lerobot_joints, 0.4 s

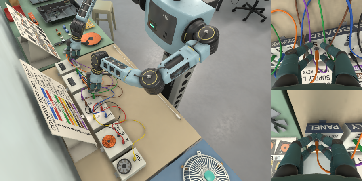R joints 91 75 -123 104 63 -38 -47, 490 -383 73, 40 2 -91, -2 100 1, 0, tips 18 -6 131, 19 6 131, -19 11 131, -19 -10 131. L joints 64 3 -89 77 -132 76 155, 491 -77 80, 31 -7 -95, 23 97 0, 17, tips 19 17 131, 19 -17 131, -19 -17 131, -19 17 131. Torso joints 785. Base. Camera 664 572 912, -36 -48 -80, -83 55 4
{"right_j1.pos": 90.9, "right_j2.pos": 74.8, "right_j3.pos": -123.5, "right_j4.pos": 103.7, "right_j5.pos": 63.3, "right_j6.pos": -38.5, "right_j7.pos": -47.3, "right_grip.pos": 0, "right_thumb_x.pos": 18.5, "right_thumb_y.pos": -6.1, "right_thumb_z.pos": 130.9, "right_index_x.pos": 18.6, "right_index_y.pos": 5.6, "right_index_z.pos": 130.9, "right_middle_x.pos": -18.6, "right_middle_y.pos": 11.4, "right_middle_z.pos": 131.3, "right_ring_x.pos": -18.6, "right_ring_y.pos": -10.4, "right_ring_z.pos": 131.5, "left_j1.pos": 64.4, "left_j2.pos": 3.0, "left_j3.pos": -89.1, "left_j4.pos": 76.8, "left_j5.pos": -131.7, "left_j6.pos": 75.8, "left_j7.pos": 154.9, "left_grip.pos": 15, "left_thumb_x.pos": 18.7, "left_thumb_y.pos": 16.6, "left_thumb_z.pos": 131.2, "left_index_x.pos": 18.6, "left_index_y.pos": -16.9, "left_index_z.pos": 131.2, "left_middle_x.pos": -18.6, "left_middle_y.pos": -16.6, "left_middle_z.pos": 131.1, "left_ring_x.pos": -18.6, "left_ring_y.pos": 17.2, "left_ring_z.pos": 131.1, "t1.pos": 784.9, "forward.pos": 0.0, "left.pos": 0.0, "turn_left.pos": 0.0}

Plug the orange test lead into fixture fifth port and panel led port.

{"right_j1.pos": 90.7, "right_j2.pos": 74.5, "right_j3.pos": -123.5, "right_j4.pos": 103.3, "right_j5.pos": 63.7, "right_j6.pos": -38.4, "right_j7.pos": -47.4, "right_grip.pos": 0, "right_thumb_x.pos": 18.5, "right_thumb_y.pos": -1.0, "right_thumb_z.pos": 128.7, "right_index_x.pos": 18.6, "right_index_y.pos": -2.9, "right_index_z.pos": 127.0, "right_middle_x.pos": -18.6, "right_middle_y.pos": 0.4, "right_middle_z.pos": 126.7, "right_ring_x.pos": -18.6, "right_ring_y.pos": 0.6, "right_ring_z.pos": 127.3, "left_j1.pos": 64.5, "left_j2.pos": 2.8, "left_j3.pos": -89.0, "left_j4.pos": 75.9, "left_j5.pos": -131.5, "left_j6.pos": 75.5, "left_j7.pos": 154.3, "left_grip.pos": 16, "left_thumb_x.pos": 18.7, "left_thumb_y.pos": 16.5, "left_thumb_z.pos": 131.5, "left_index_x.pos": 18.6, "left_index_y.pos": -17.5, "left_index_z.pos": 130.9, "left_middle_x.pos": -18.6, "left_middle_y.pos": -17.3, "left_middle_z.pos": 131.0, "left_ring_x.pos": -18.6, "left_ring_y.pos": 17.4, "left_ring_z.pos": 131.1, "t1.pos": 784.7, "forward.pos": -0.1, "left.pos": -0.1, "turn_left.pos": 0.0}
